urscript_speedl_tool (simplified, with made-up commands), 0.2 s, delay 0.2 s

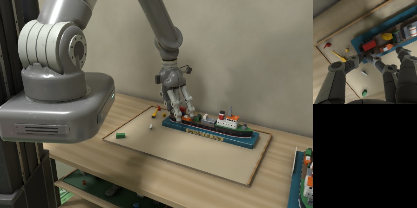R 68 488 1128, 8 100 4, 50 0 -86, 5, tips 0 -16 175, 30 95 176, 0 12 178, -30 94 176. Base. Camera 567, 0 39 92, 100 -1 0

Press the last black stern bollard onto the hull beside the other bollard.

speedl(in_tool([-0.001, 0.008, 0.019, 0.09, -0.05, -0.04]), a=5)
rq_move(255)
set_thumb([0.000, 0.000, 0.000])
set_index([0.000, 0.000, 0.000])
set_middle([0.000, 0.000, 0.000])
set_ring([0.000, 0.000, 0.000])
set_base([0.000, 0.000, 0.00])
